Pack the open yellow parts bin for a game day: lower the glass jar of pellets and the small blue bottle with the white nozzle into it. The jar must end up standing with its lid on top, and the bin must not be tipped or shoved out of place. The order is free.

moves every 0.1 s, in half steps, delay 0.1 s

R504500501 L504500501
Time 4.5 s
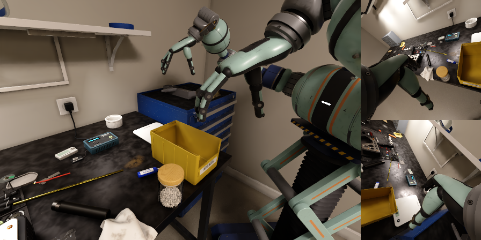C525 R497527424500600501400500494096t515488623i521606624m504606625r487607622e566517486 L524530326500600500600500506096t515512623i521394624m504394625r487393622e583518261

R498510489500504500500t500503501i500497501m500496500r500496500 L504498501
R491526474498508500500t500507501i500493501m500493500r500493500
R479544449496514499500t500510501i500490501m500490500r500490500
R468556429496522501500t500511500i500490500m500489500r500490500
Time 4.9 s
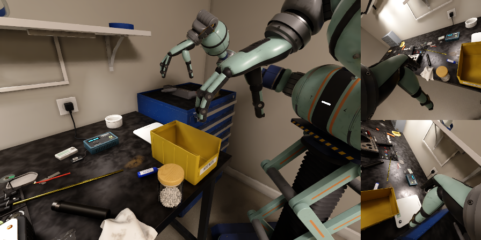C525 R494532419501600499400501500089t515495624i521598626m504599625r488600622e563518482 L524530326500600499600500505096t515512623i521394624m504394625r487393622e583518261

R463560416494528501500t500511500i500490500m500489500r500489500
R461558412493532503500t500511500i500490500m500489500r500489500
R461558412493534503500t500511500i500489500m500489500r500489500
R463558414493534503500t500506500i500496500m500495500r500495500
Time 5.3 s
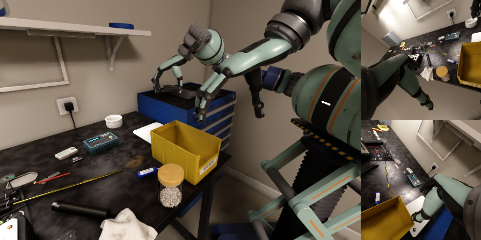C525 R486545401499600495403500523062t515508624i521585626m504585625r488586622e554521466 L524530326500600500600500506096t515512623i521394624m504394625r487393622e583518261

R463562416493532503500t500504500i500496500m500495500r500495500
R465566416493532503500t500503500m500499500
R466572420493534505500t501514498i500491499m500496499
R469576427493532505500t500501500i500498500m500498500
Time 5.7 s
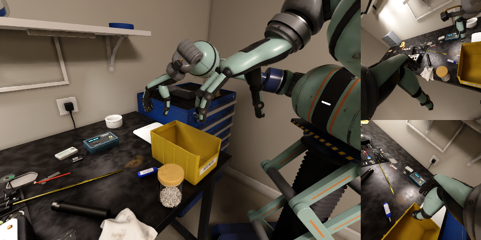C525 R478557385497600491410501543054t515513624i521581626m504582625r488581622e550525450 L524530326500600499600500506096t515512623i521394624m504394625r487393622e583518261

R474584434495530505500t500508500i500495500m500496500
R478592443495530505500t499494501i500503501m500500501
R484598454495526505500i500502500m500501500
R490602466497522504500
